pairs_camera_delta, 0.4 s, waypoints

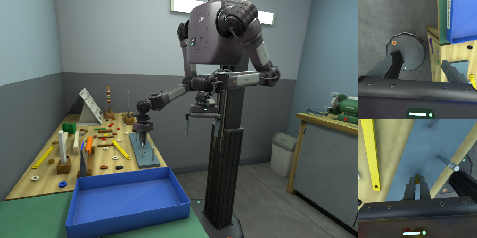R -199 133 1118, -5 96 26, 65 -17 74, 9. L 94 60 835, -5 96 26, -100 -2 -9, 110. Base. Camera 1252, 5 -97 -26

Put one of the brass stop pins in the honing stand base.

R: position x=+0 y=+8 z=+2 rotation rx=+0.3 ry=+0.0 rz=+0.4 grip=-9 | L: position x=+0 y=+0 z=+0 rotation rx=-0.1 ry=+0.2 rz=+0.2 | base forward=+1 left=+0 turn_left=+0.0
